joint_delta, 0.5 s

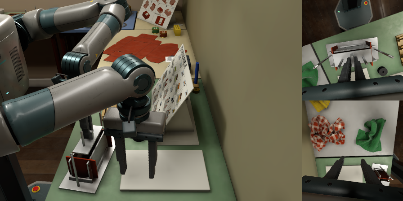R joints 110 54 -100 91 -78 95 -46, 626 -398 247, 0 0 -100, -99 13 0, 60. L joints 105 -2 -101 108 101 -75 -80, 420 -134 140, -1 0 -100, 13 99 0, 11. Torso joints 723. Base. Camera 694 -874 758, -6 84 -54, 100 6 -1

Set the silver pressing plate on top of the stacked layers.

L489497487504480508508496 B500500500
